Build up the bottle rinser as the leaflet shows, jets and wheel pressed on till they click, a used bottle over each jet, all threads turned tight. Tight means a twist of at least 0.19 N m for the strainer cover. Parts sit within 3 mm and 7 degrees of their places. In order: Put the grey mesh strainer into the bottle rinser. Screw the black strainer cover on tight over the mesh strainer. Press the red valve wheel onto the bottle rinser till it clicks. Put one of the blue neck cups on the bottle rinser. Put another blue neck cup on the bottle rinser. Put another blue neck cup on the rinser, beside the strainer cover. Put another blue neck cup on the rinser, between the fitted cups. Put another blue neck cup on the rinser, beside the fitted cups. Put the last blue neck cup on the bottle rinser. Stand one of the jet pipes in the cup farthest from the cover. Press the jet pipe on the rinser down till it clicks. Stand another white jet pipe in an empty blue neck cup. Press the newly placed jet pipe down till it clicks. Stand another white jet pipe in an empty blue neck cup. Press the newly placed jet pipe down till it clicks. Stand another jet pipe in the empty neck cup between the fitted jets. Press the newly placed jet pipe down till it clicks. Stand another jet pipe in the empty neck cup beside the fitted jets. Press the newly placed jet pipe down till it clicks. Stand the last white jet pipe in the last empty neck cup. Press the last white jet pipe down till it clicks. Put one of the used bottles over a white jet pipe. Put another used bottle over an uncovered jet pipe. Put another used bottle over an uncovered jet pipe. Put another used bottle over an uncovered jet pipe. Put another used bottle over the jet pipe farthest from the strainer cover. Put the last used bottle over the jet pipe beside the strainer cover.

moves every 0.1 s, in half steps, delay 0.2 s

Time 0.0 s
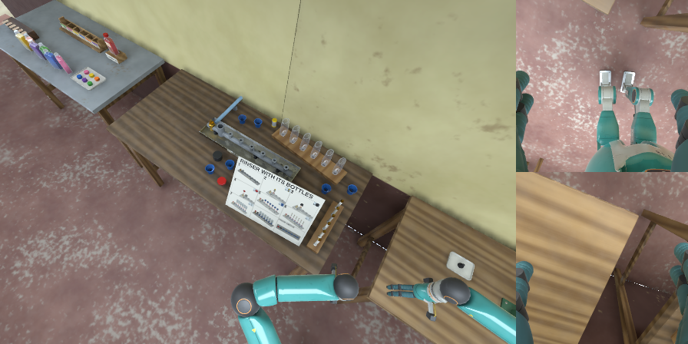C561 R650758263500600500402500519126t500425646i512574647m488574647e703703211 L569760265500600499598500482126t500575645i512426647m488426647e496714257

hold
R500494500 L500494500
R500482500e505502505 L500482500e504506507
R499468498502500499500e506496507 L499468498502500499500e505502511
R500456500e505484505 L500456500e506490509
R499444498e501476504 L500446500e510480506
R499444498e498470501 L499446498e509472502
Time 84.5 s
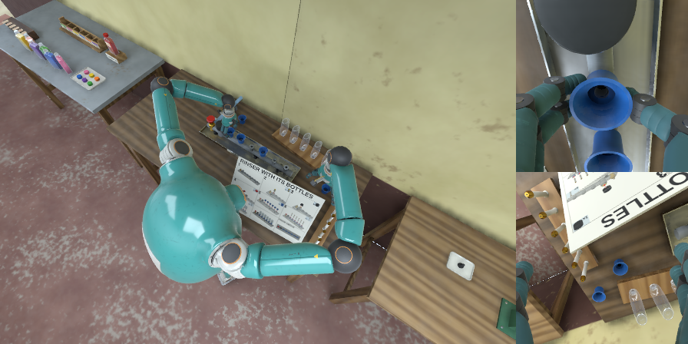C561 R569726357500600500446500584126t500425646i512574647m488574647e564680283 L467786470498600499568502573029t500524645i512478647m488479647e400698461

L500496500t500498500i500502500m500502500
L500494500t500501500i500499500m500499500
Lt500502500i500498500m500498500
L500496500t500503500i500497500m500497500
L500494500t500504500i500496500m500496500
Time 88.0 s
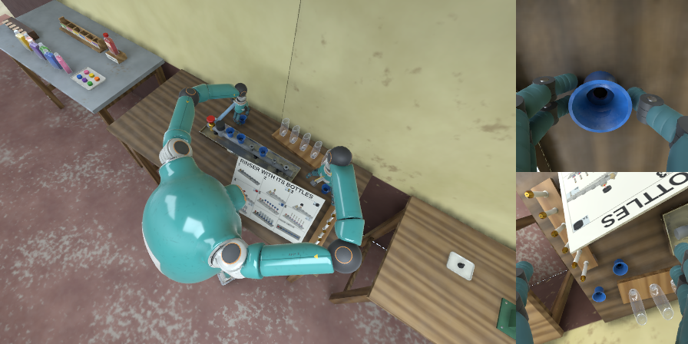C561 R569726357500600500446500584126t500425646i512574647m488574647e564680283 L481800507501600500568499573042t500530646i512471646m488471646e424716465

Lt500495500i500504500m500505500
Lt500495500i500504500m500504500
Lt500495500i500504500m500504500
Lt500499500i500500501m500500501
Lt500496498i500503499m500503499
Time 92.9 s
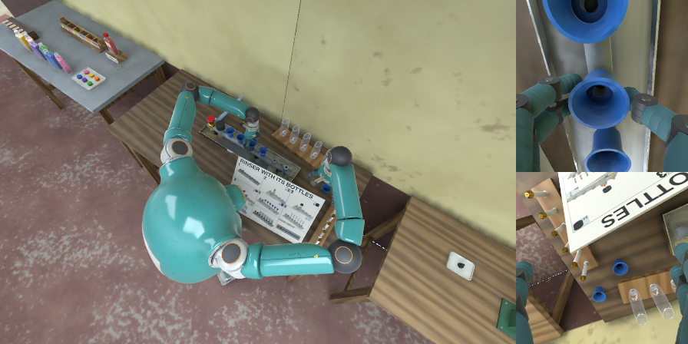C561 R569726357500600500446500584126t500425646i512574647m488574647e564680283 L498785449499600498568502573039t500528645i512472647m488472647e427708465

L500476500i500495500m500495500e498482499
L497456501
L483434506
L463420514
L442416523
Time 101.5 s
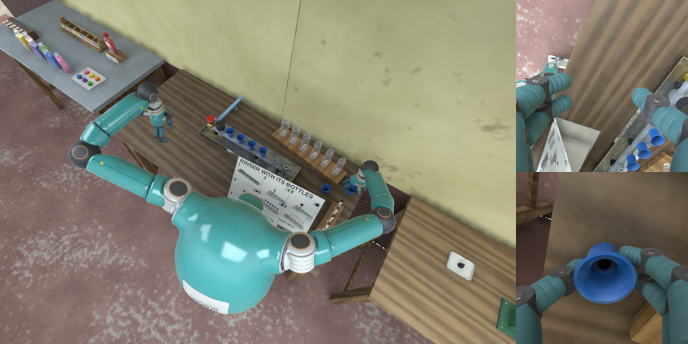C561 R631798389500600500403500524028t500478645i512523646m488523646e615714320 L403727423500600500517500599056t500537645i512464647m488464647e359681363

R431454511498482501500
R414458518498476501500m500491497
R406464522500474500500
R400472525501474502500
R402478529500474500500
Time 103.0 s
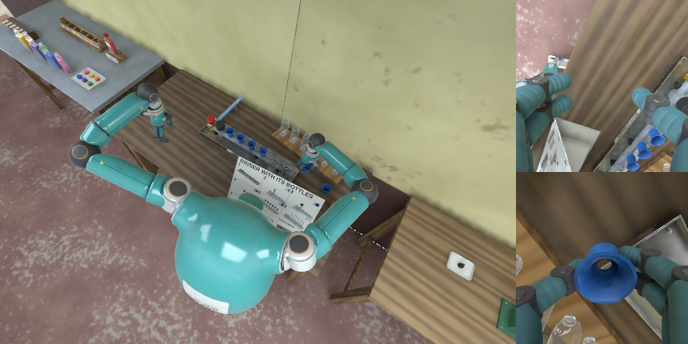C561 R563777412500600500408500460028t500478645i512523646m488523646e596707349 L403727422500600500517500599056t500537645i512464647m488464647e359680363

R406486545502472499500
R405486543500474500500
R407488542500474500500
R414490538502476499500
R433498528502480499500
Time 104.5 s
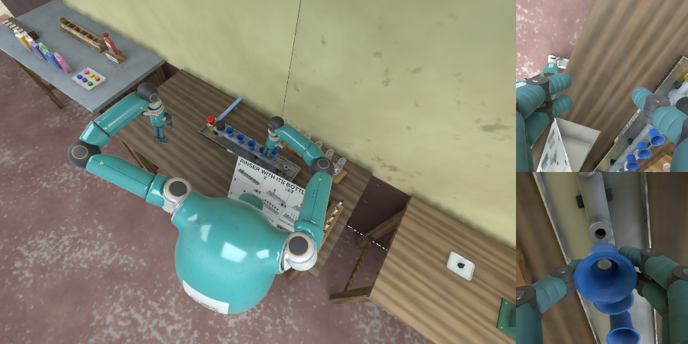C561 R525775430500600500430500428028t500478645i512523646m488523646e568709368 L403727422500600500517500599056t500537645i512464647m488464647e359680363

R511514494
R499512498
R498514501
R500518500
R500520500
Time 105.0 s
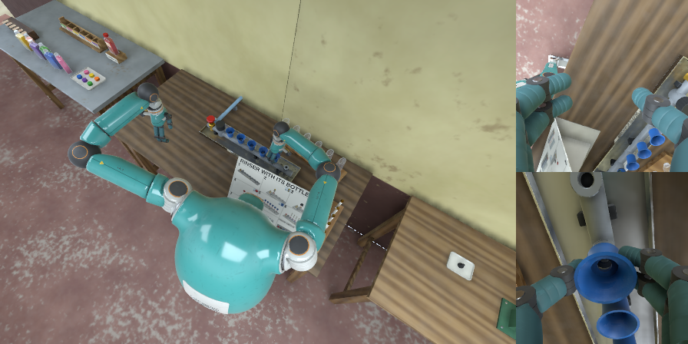C561 R529781427498600500431498428028t500478645i512523646m488523646e572712366 L403727422500600500517500599056t500537645i512464647m488464647e359680363

hold
R500504500
hold
hold
R500500500t500507498i500494499m500493498
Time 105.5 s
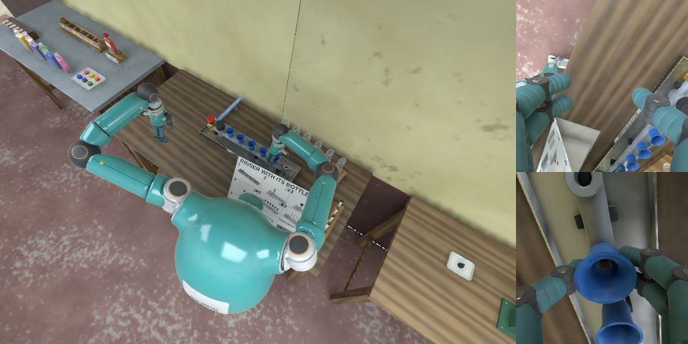C561 R529784427498600500431499428028t500478645i512523646m488523646e572714366 L403727422500600500517500599056t500537645i512464647m488464647e359680363

R500498500t500503499i500498499m500498499
R500496500t500499500i500501500m500501500
R500494500t500498500i500502500m500502500
R500494500t500497500i500503500m500503500
R500494500t500496500i500504500m500504500
R500494500t500487500i500512500m500512500
R500492500t500495500i500503500m500503500
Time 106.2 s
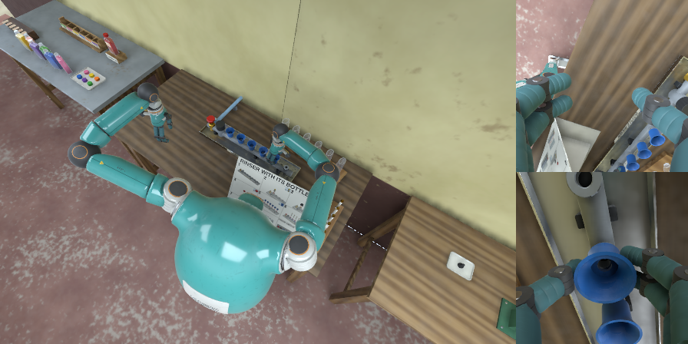C561 R529783427498600500431498428033t500475645i512525646m488526646e572713366 L403727422500600500517500599056t500537645i512464647m488464647e359680363

R500478500t500490500i500508500m500508500
R500458500
R507434496500498500500
R521424489500496500500
R551446473500488500500
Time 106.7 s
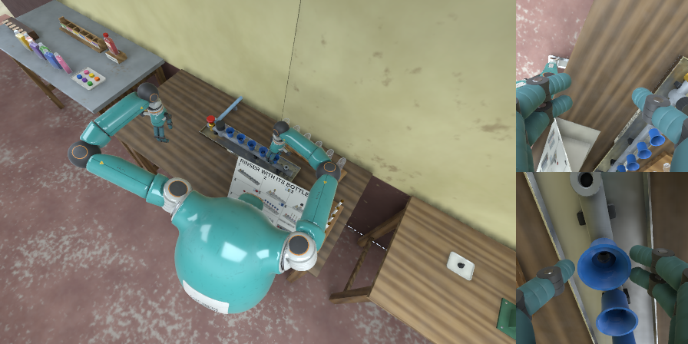C561 R529776427498600500431499428055t500463645i512535646m488535647e573708365 L403727422500600500517500599056t500537645i512464647m488464647e359680363

R581480455499482498500
R595500448499480498500
R595506448500480500500
R595508448500478500500
R594508446499478498500
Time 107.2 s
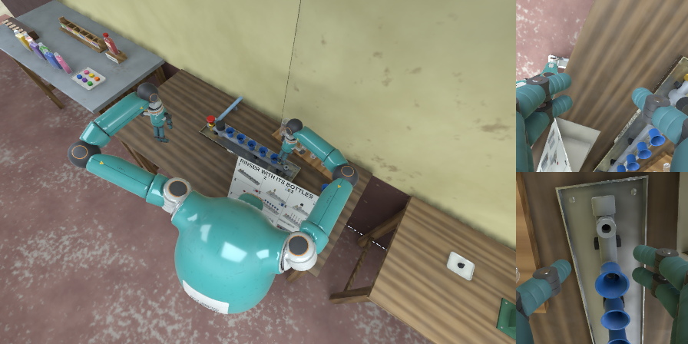C561 R547767417499600501441500419058t500462645i512536646m488537647e592704353 L403727422500600500517500599056t500537645i512464647m488464647e359680363

R595506448499478498500
R595508448499480498500
R595508448499480498500
R593508449499478498500e542490430
R595508448499478498500
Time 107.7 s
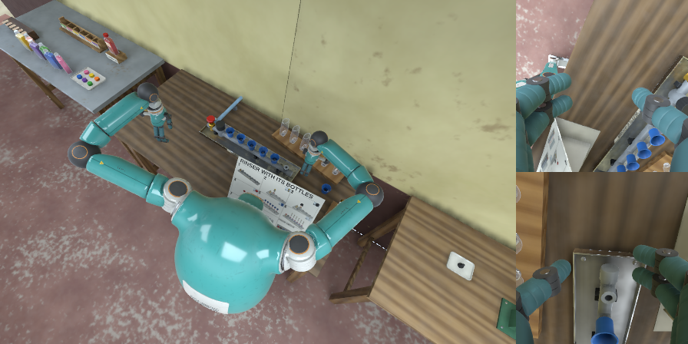C561 R573769403499600501458500409058t500462645i512536646m488537647e608704334 L403727422500600500517500599056t500537645i512464647m488464647e359680363

R591514450500480500500
R570538461500484500500
R545562474499490498500
R521564489
R507550496500498500500
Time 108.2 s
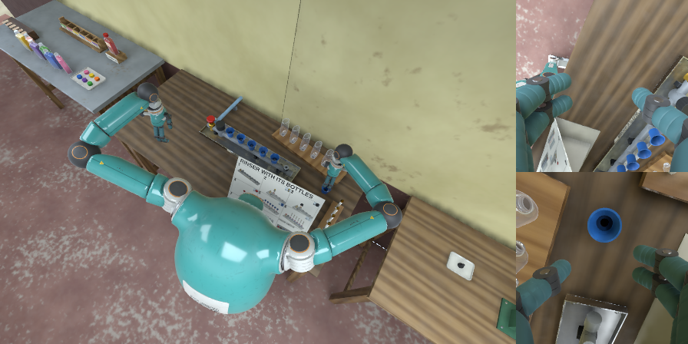C561 R594776391500600501475500403058t500462645i512536646m488537647e615705320 L403727422500600500517500599056t500537645i512464647m488464647e359680363

R500528500
hold
hold
hold
R500516500
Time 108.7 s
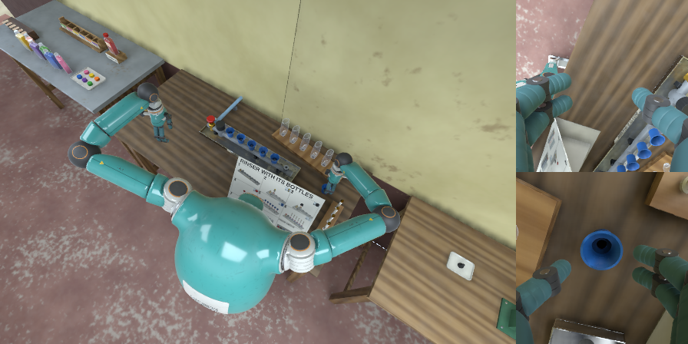C561 R596784390500600500476500403058t500462645i512536646m488537647e615708320 L403727422500600500517500599056t500537645i512464647m488464647e359680363

R501532502
R503546501
R501548502t500504500i500496500m500496500
R500546500t500505500i500495500m500495500
R500538500t500505500i500495500m500495500
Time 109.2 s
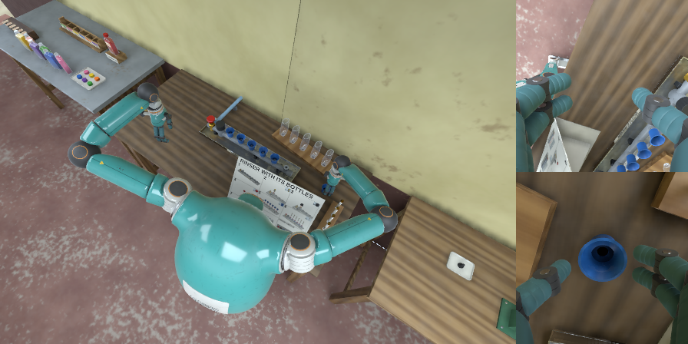C561 R596793390500600500476500403057t500463645i512536646m488536647e615713321 L403727422500600500517500599056t500537645i512464647m488464647e359680363

R499522498t500505500i500495500m500495500
R500508500t500505500i500495500m500495500
Rt500505500i500495500m500495500
Rt500505500i500495500m500495500
Rt500505500i500495500m500495500
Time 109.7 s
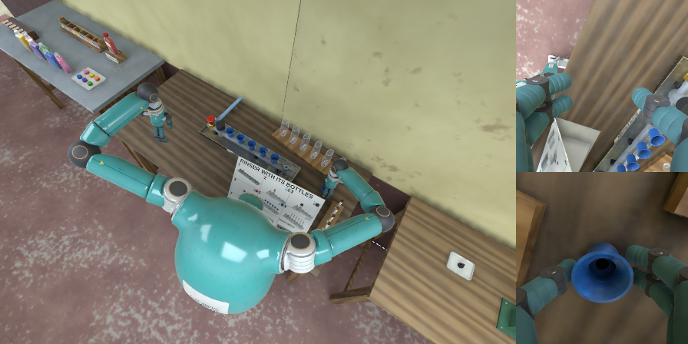C561 R597798390500600500476500403041t500470646i512528647m488529647e614715322 L403727422500600500517500599056t500537645i512464647m488464647e359680363

Rt500505500i500495500m500495500
Rt500505500i500495500m500495500
Rt500505500i500495500m500495500
Rt500500499i500499500m500500499
Rt500504499i500497499m500497499
R500498500t500509497i500494498m500494498
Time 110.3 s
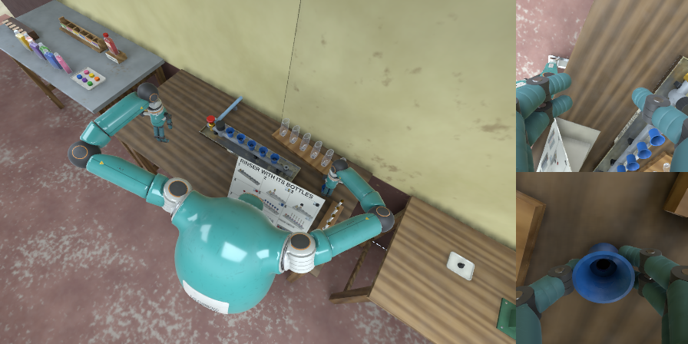C561 R597798390500600500476500403030t500476646i512522647m488523647e614715322 L403727422500600500517500599056t500537645i512464647m488464647e359680363

R496484502498502501500t500512497i500492498m500491498
R489466506
R468456517500502500500i500491498m500491498e493476517
R446456526500504500500i500491497e485476532
R428460535499506498500e479486547
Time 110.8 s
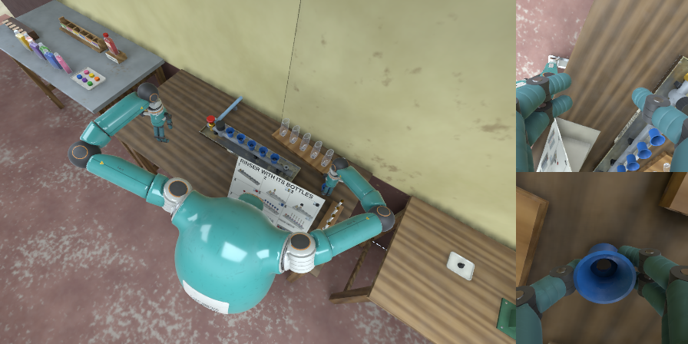C561 R595794391500600500475500403028t500478645i512522647m488523647e614712323 L403727422500600500517500599056t500537645i512464647m488464647e359680363

R419466540499508498500e472494555
R414468543500508500500e467496558
R415464545501508502500e463492558
R416470542498508501500e459494560
R416470542500508500500e455492560
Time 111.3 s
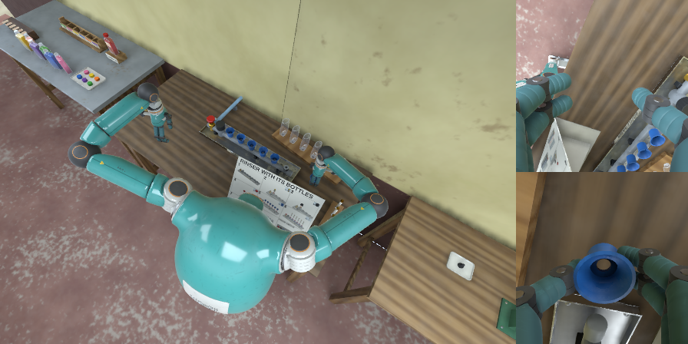C561 R575783401500600500469500405027t500478645i512522646m488523647e606710337 L403727422500600500517500599056t500537645i512464647m488464647e359680363

R414468543500508500500
R416468542501508502500
R419472540501506502500
R427476538502506499500
R442490531
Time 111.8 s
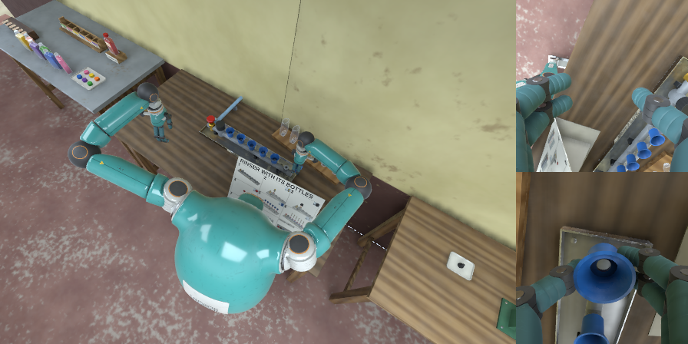C561 R552775412500600499462499407027t500478645i512522646m488523647e593708353 L403727422500600500517500599056t500537645i512464647m488464647e359680363

R461504520500504500500
R481510510
R495510503
hold
hold
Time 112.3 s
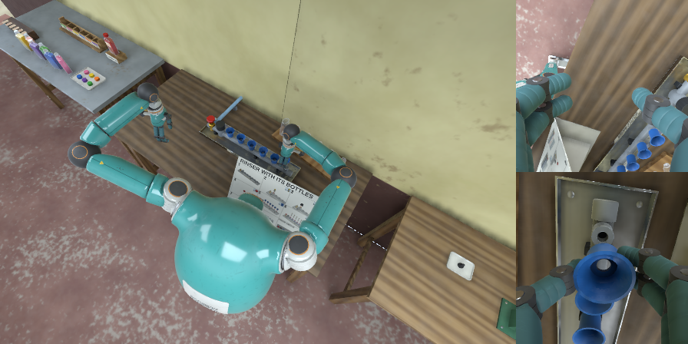C561 R541774418500600499459499409027t500478645i512522646m488522647e585708359 L403727423500600500517500599056t500537645i512464647m488464647e359680363

R500500500
hold
R502504499
R514516493498500501500
R525528487
R519526490497500499500
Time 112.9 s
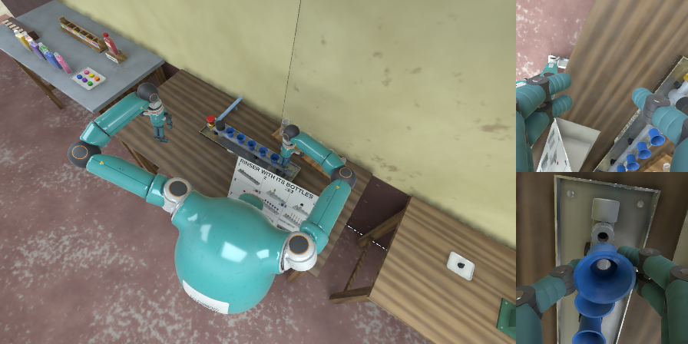C561 R542776417500600499459499409027t500478645i512522646m488523647e586709358 L403727422500600500517500599056t500537645i512464647m488464647e359680363

R507516496
R500512500
R498516501
R500518500
R500520500
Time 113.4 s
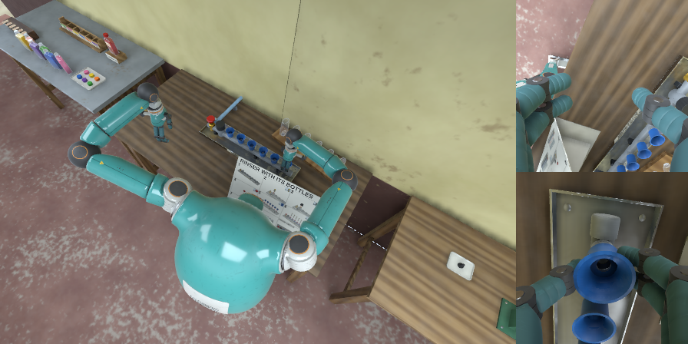C561 R544781416500600498459498409027t500478645i512522646m488522647e587712357 L403727422500600500517500599056t500537645i512464647m488464647e359680363

R500512500
hold
hold
Rt500508497i500494498m500493498
R500498500t500503499i500498499m500498499
R500496500t500499500i500501500m500501500
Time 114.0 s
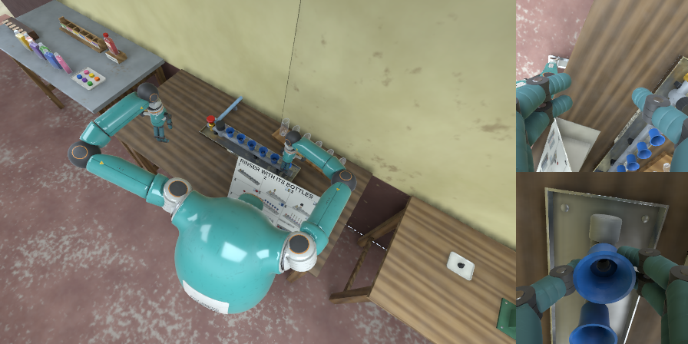C561 R544784416500600498459498409028t500477645i512522646m488522647e587713357 L403727422500600500517500599056t500537645i512464647m488464647e359680363

R501494502t500498500i500502500m500502500
R500494500t500497500i500503500m500503500
R500494500t500496500i500504500m500504500
R500494500t500488500i500512500m500511500
R501492502t500489500i500511500m500511500
R500478500i500509500m500508500
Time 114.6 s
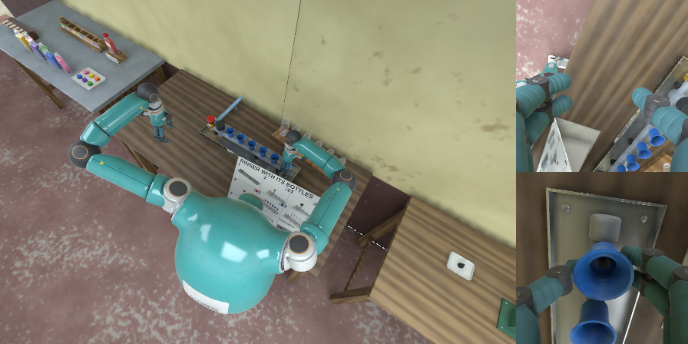C561 R544783416500600498459498409037t500473646i512526646m488527647e587712357 L403727422500600500517500599056t500537645i512464647m488464647e359680363

R504460495500498500500t500496500
R522446482501486502500
R542446464501472502500
R562460447500460500500
R576478433498452501500t500504500i500496500m500496500
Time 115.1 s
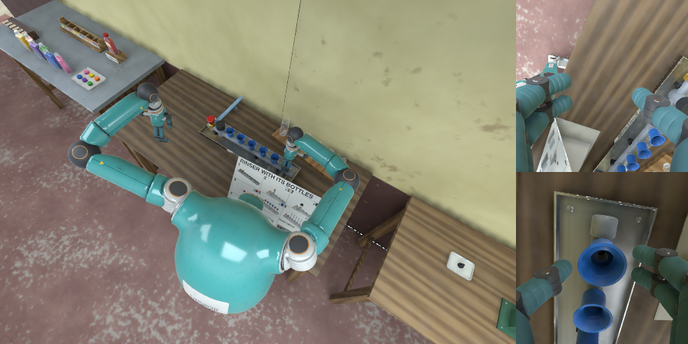C561 R547773414500600499466499406056t500463646i512536647m488536647e593707353 L403727423500600500517500599056t500537645i512464647m488464647e359680363

R583488429498448501500t500512500i500488500m500488500
R583488429501446502500t500512500i500488500m500488500
R583488429501446502500t500512500i500488500m500488500
R583488429500446500500t500503499i500498499m500498499e547480410
R583488429500446500500t500506498i500496499m500495499e538476410
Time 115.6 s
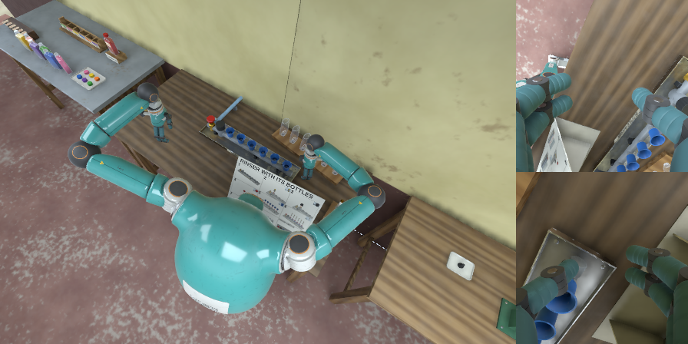C561 R568768396499600499511500401036t500473646i512526647m488526647e610703331 L403727423500600500517500599056t500537645i512464647m488464647e359680363

R583488429500446500500t500501500i500499500m500499500
R583488429500446500500t500504500i500497500m500497500
R581488430500446500500t500505499i500495499m500495499
R579488431500448500500t500499500i500501500m500500501
R575490436499450498500t500502500i500498500m500498500
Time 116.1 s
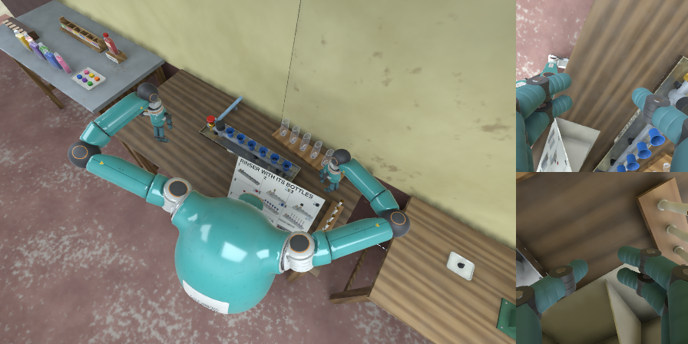C561 R590764377500600500557500418025t500479645i512522646m488521646e618698305 L403727422500600500517500599056t500537645i512464647m488464647e359680363

R560494451499460498500t500499501i500499501m500500501
R542496464500472500500t500501500i500499500m500498499
R522498482500486500500t500499501i500499501m500499500
hold
hold
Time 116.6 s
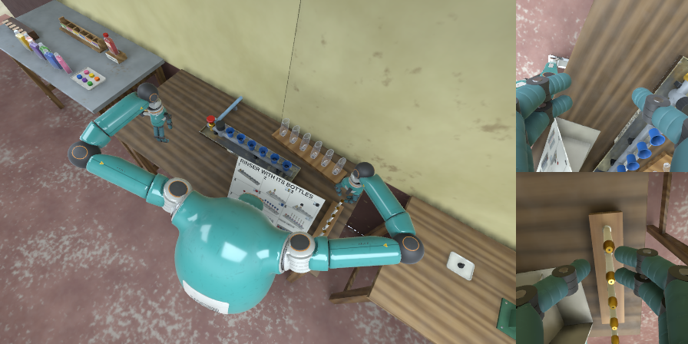C561 R606762363500600500582500443022t500480645i512519646m488519646e619694290 L403727422500600500517500599056t500537645i512464647m488464647e359680363

R500500500500500500500
R500500500
R500502500
R499512503
R498526505
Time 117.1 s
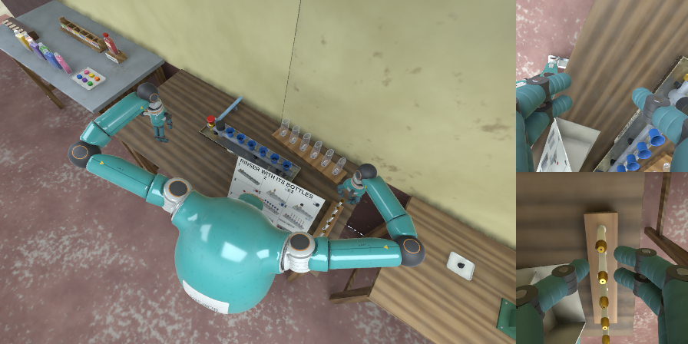C561 R606762363500600500583500444022t500479646i512519647m488519646e619695290 L403727422500600500517500599056t500537645i512464647m488464647e359680363

R498538505
R500542504t500505500i500495500m500496500
R499538503500498500500i500494500m500495500
R500532500t500506500i500494500m500495500
R500518500t500506500i500494500m500495500
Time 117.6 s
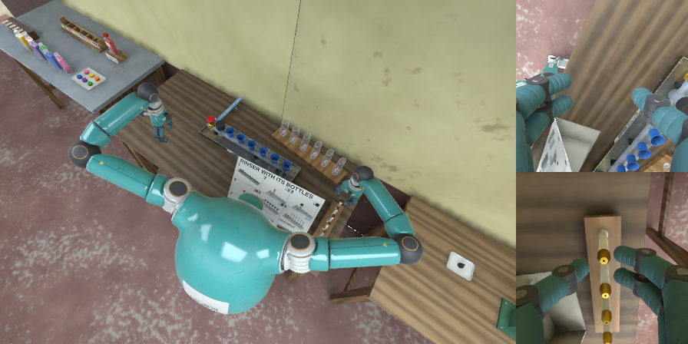C561 R606771364500600500583500444018t500482646i512517647m488517647e619698292 L403727422500600500517500599056t500537645i512464647m488464647e359680363

Rt500505500m500495500
Rt500503499i500497499m500498500
Rt500502499i500497499m500498500
Rt500503499i500496499m500498499
Ri500497499
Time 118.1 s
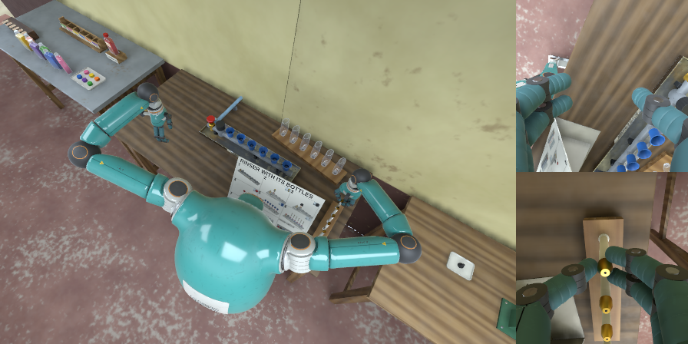C561 R606774364500600500583500444007t500488646i512511647m488512647e620699293 L403727422500600500517500599056t500537645i512464647m488464647e359680363

hold
hold
R500480500
R496458505500504500500
R475444522500514500500e496478518
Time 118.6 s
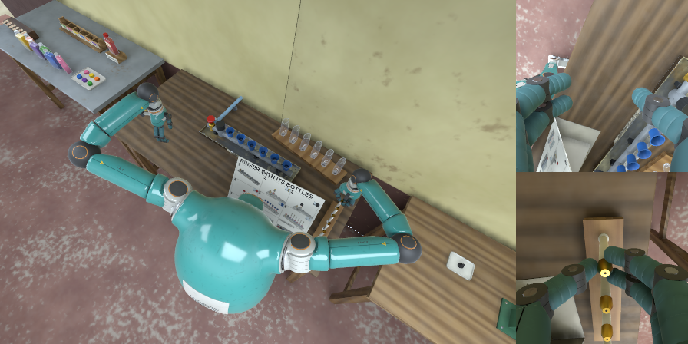C561 R606774364500600500583500444006t500488646i512510647m488511647e620698293 L403727422500600500517500599056t500537645i512464647m488464647e359680363

R453442540500526500500e495484543
R432452556498536501500
R421468564498542501500
R416472569500546500500
R417472571500548500500
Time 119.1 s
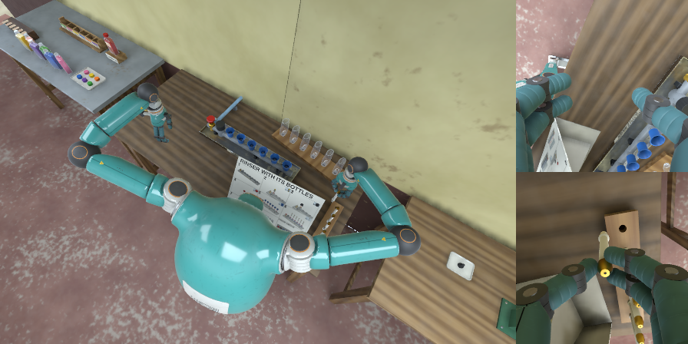C561 R595760374500600500569500428006t500488646i512510647m488511647e618696305 L403727422500600500517500599056t500537645i512464647m488464647e359680363

R416472569500548500500
R416472569500546500500e462490592
R416474569500546500500e454486589
R417474571502546499500
R416472569502546499500
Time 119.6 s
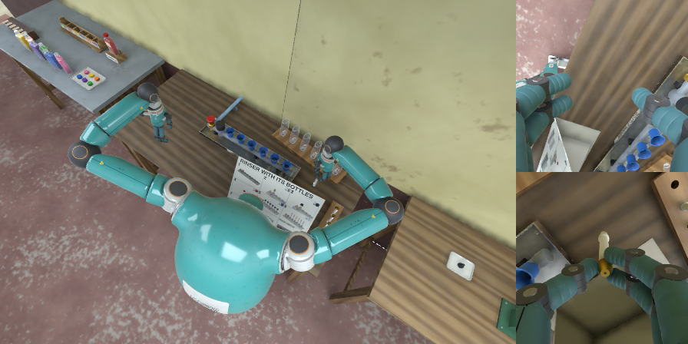C561 R573753392500600500533500406006t500488646i512510647m488511647e609695330 L403727422500600500517500599056t500537645i512464647m488464647e359680363

R416476569500548500500
R418480568501546502500
R423486563501542502500
R438496550502534499500
R458506536502524499500
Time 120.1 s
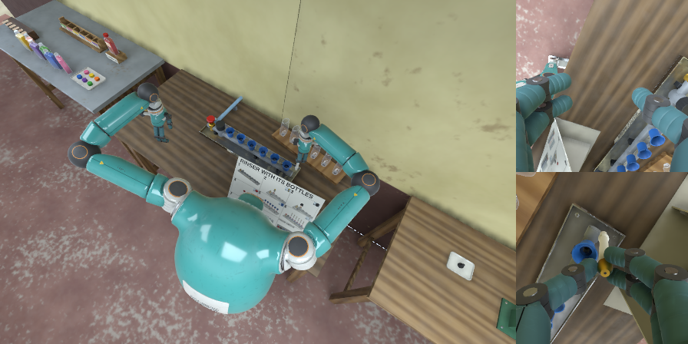C561 R550747410500600500491500400006t500488646i512510647m488511647e592693351 L403727423500600500517500599056t500537645i512464647m488464647e359680363

R478512518500514500500
R494510505
R502506499
hold
R500500500
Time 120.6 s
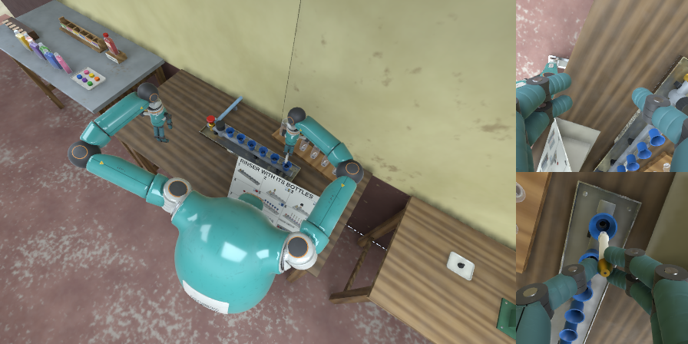C561 R542748417500600499475499403006t500488646i512510647m488511647e586693356 L403727422500600500517500599056t500537645i512464647m488464647e359680363

hold
R502502499
R508518498501500502500
R514534497
R512536496501500502500
R504530498
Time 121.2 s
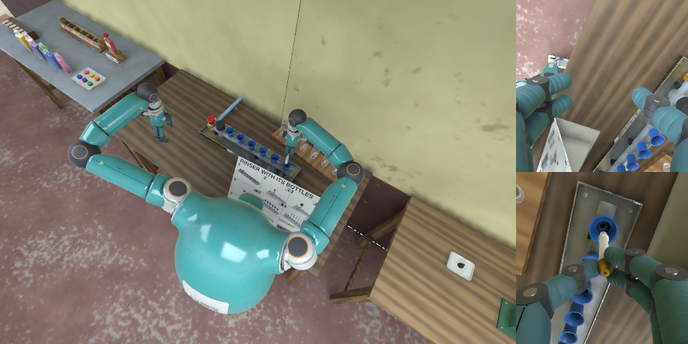C561 R544752416499600500475500403006t500488646i512510647m488511647e587696356 L403727422500600500517500599056t500537645i512464647m488464647e359680363

R500524500
R498518501
R500518500
R500524500
R500524500
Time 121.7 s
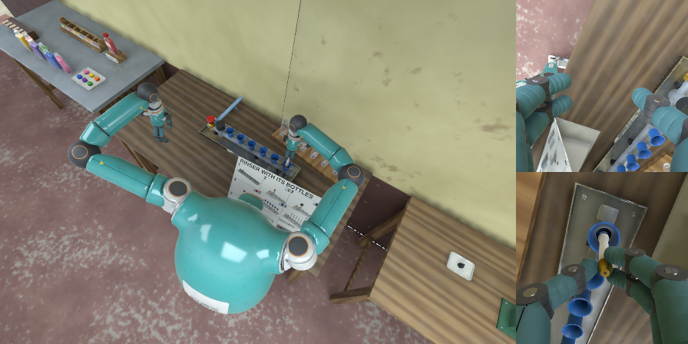C561 R544758416499600500476500403006t500488646i512510647m488511647e588699355 L403727422500600500517500599056t500537645i512464647m488464647e359680363

R500516500
R500508500
hold
hold
R500502500i500499500
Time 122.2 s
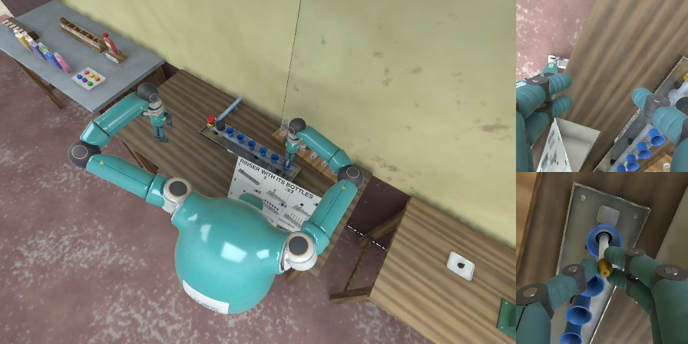C561 R544762416499600500475500403006t500488646i512510647m488511646e588701356 L403727422500600500517500599056t500537645i512464647m488464647e359680363

R500504500t500501500m500499500
Rt500499500i500501500m500501500
R500506500t500497500i500502500m500503500
R500510500t500496500i500504500m500504500
R500512500501500497500t500495500i500505500m500505500
R499512498t500489500i500512500m500512500
R499512498t500482500i500519500m500519500
R500514500t500479500i500523500m500521500
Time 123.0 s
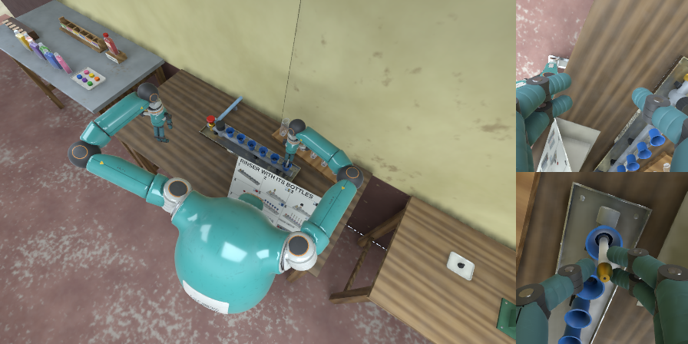C561 R544764416500600501475501403015t500483646i512514647m488516647e588702356 L403727423500600500517500599056t500537645i512464647m488464647e359680363

R500516500
R500518500t500492499
R499520498
R499520498
R499520498
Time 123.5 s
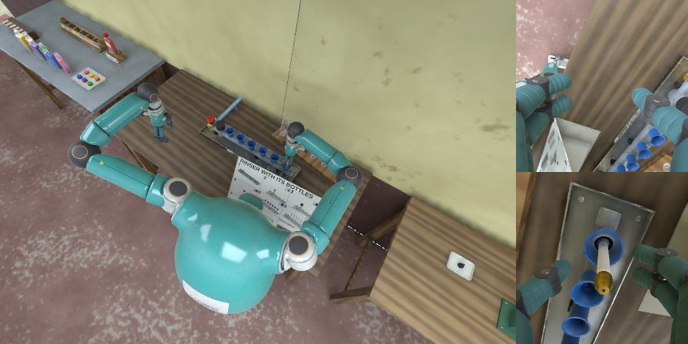C561 R544769416500600501475501403060t500461646i512538647m488537647e588704356 L403727422500600500517500599056t500537645i512464647m488464647e359680363

R500520500
R500520500
R500522500
R499524498e499504503
R499528498
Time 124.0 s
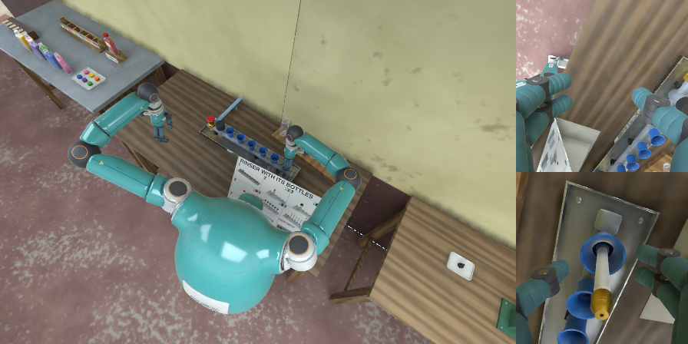C561 R544774416500600501475501403061t500461645i512539647m488538646e588707356 L403727422500600500517500599056t500537645i512464647m488464647e359680363

R500532500
R500536500
R501538497
R503534496
R503528496
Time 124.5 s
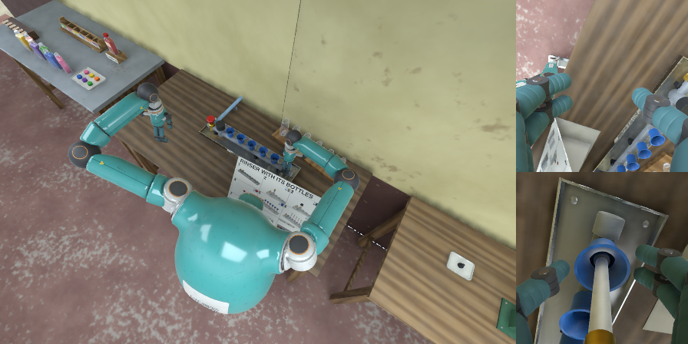C561 R544783416500600500475500403061t500461645i512539647m488538646e588711357 L403727422500600500517500599056t500537645i512464647m488464647e359681363

R502530495
R502528495
R503516496
R503500496
R502480499
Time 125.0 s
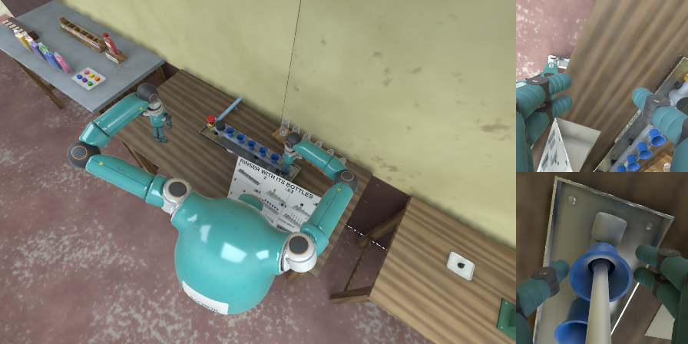C561 R544784416500600502475501403061t500461645i512539647m488538646e588711356 L403727422500600500517500599056t500537645i512464647m488464647e359681363

R501460502
R499454503
R500464500
R500482500
hold
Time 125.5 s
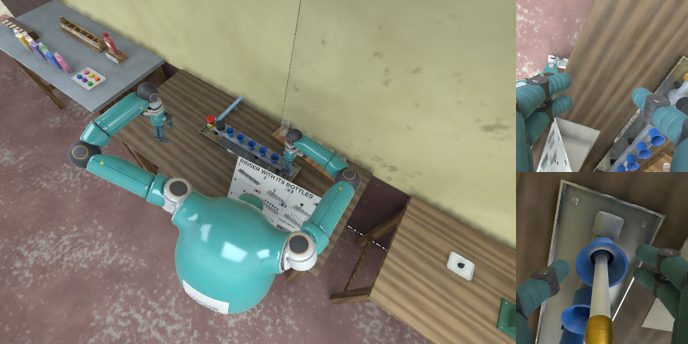C561 R544777416500600501475501403061t500461645i512539647m488538646e589707356 L403727422500600500517500599056t500537645i512464647m488464647e359681363

hold
hold
R500480500
R500458500
R502430499
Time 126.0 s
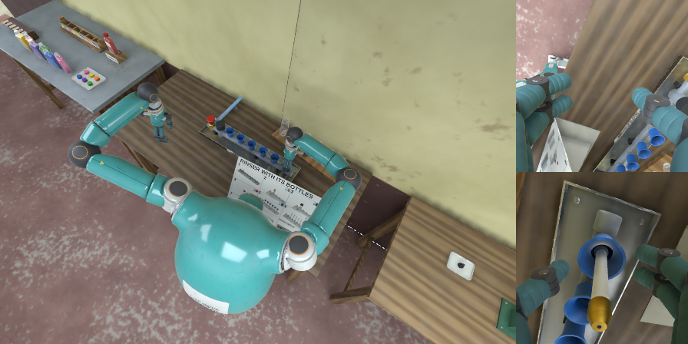C561 R544774416500600501475501403061t500461645i512539647m488538646e589706356 L403727422500600500517500599056t500537645i512464647m488464647e359681363

R508418494498496501500t500504500i500496500m500496500
R526424473500482500500t500512500i500488500m500488500
R547448448500470500500t500512500i500488500m500488500
R563476431500462500500t500512500i500488500m500488500
R570500423498456501500t500505500i500495500m500496500
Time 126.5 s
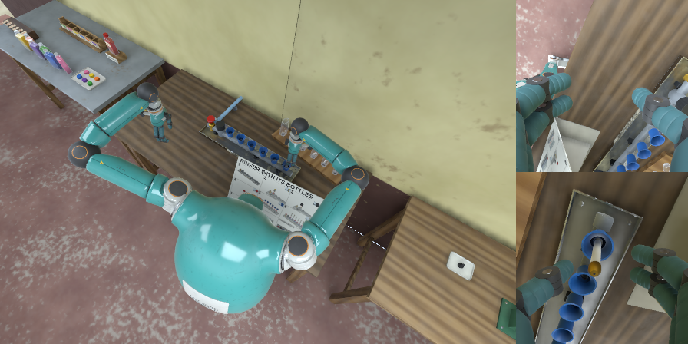C561 R549755410500600501487501401044t500470645i512530647m488530647e595696350 L403727423500600500517500599056t500537645i512464647m488464647e359680363

R574512421497454499500t500504499i500496499m500497499
R574512421497454499500t500503500i500496500m500497500
R572512422500454500500t500504500i500494500m500495500
R572514422500454500500t500504501e545494404
R574514421500456500500t500501500i500498499m500499500
